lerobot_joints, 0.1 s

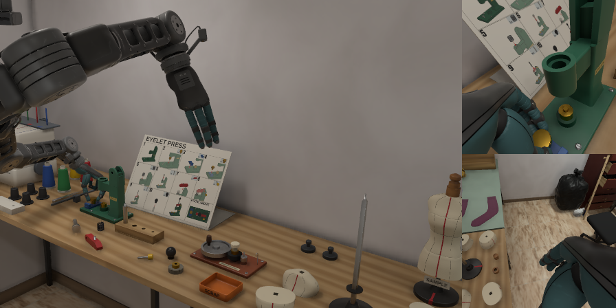R joints 122 11 -99 78 -85 97 -34, 578 13 526, 25 40 -88, 28 -90 -33, 96, tips 15 -12 123, 21 106 124, 4 106 125, -13 107 122. L joints -27 42 60 56 78 -72 -47, 171 774 48, 1 -31 -95, -93 -36 11, 21, tips 16 -28 124, 24 -62 125, 6 -64 125, -10 -41 58. Torso joints 415. Base. Camera 543 -1082 784, 8 96 -28, 100 -8 3
{"right_j1.pos": 121.5, "right_j2.pos": 11.3, "right_j3.pos": -98.6, "right_j4.pos": 78.2, "right_j5.pos": -84.9, "right_j6.pos": 97.0, "right_j7.pos": -33.9, "right_grip.pos": 100, "right_thumb_x.pos": 14.9, "right_thumb_y.pos": -12.0, "right_thumb_z.pos": 123.1, "right_index_x.pos": 21.1, "right_index_y.pos": 105.7, "right_index_z.pos": 124.2, "right_middle_x.pos": 3.9, "right_middle_y.pos": 106.3, "right_middle_z.pos": 125.3, "right_ring_x.pos": -12.5, "right_ring_y.pos": 106.7, "right_ring_z.pos": 121.6, "left_j1.pos": -27.2, "left_j2.pos": 41.6, "left_j3.pos": 60.3, "left_j4.pos": 55.7, "left_j5.pos": 78.0, "left_j6.pos": -72.0, "left_j7.pos": -46.7, "left_grip.pos": 21, "left_thumb_x.pos": 15.6, "left_thumb_y.pos": -27.6, "left_thumb_z.pos": 124.3, "left_index_x.pos": 24.2, "left_index_y.pos": -62.5, "left_index_z.pos": 125.4, "left_middle_x.pos": 5.8, "left_middle_y.pos": -63.9, "left_middle_z.pos": 124.9, "left_ring_x.pos": -9.9, "left_ring_y.pos": -41.1, "left_ring_z.pos": 57.9, "t1.pos": 414.9, "forward.pos": 0.0, "left.pos": 0.0, "turn_left.pos": 0.0}

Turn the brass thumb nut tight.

{"right_j1.pos": 121.5, "right_j2.pos": 11.3, "right_j3.pos": -98.6, "right_j4.pos": 78.3, "right_j5.pos": -84.9, "right_j6.pos": 97.1, "right_j7.pos": -33.8, "right_grip.pos": 100, "right_thumb_x.pos": 14.9, "right_thumb_y.pos": -12.0, "right_thumb_z.pos": 123.1, "right_index_x.pos": 21.1, "right_index_y.pos": 105.6, "right_index_z.pos": 124.3, "right_middle_x.pos": 3.9, "right_middle_y.pos": 106.3, "right_middle_z.pos": 125.3, "right_ring_x.pos": -12.6, "right_ring_y.pos": 106.7, "right_ring_z.pos": 121.6, "left_j1.pos": -20.8, "left_j2.pos": 50.3, "left_j3.pos": 53.7, "left_j4.pos": 40.5, "left_j5.pos": 81.6, "left_j6.pos": -81.0, "left_j7.pos": -67.9, "left_grip.pos": 6, "left_thumb_x.pos": 14.5, "left_thumb_y.pos": -41.8, "left_thumb_z.pos": 120.3, "left_index_x.pos": 22.8, "left_index_y.pos": -55.9, "left_index_z.pos": 123.5, "left_middle_x.pos": 5.7, "left_middle_y.pos": -57.2, "left_middle_z.pos": 122.6, "left_ring_x.pos": -9.9, "left_ring_y.pos": -41.7, "left_ring_z.pos": 56.5, "t1.pos": 414.8, "forward.pos": 0.0, "left.pos": 0.0, "turn_left.pos": 0.0}
